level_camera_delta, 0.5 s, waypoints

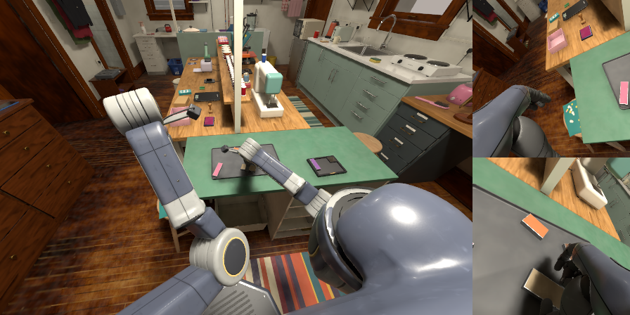R 59 584 520, 1 100 0, 22 0 97, 30, tips 16 16 107, 16 78 108, 6 43 74, -10 40 66, -22 39 60. L -207 344 348, 0 100 0, 45 0 -89, 96, tips 15 12 123, 21 -106 124, 4 -106 125, -13 -107 122, -28 -104 102. Camera 616, 0 71 70, 100 0 0

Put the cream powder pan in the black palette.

R503527499501501501501t500500500i500500500m500500499r500500500l500500500 L500500500500500500500
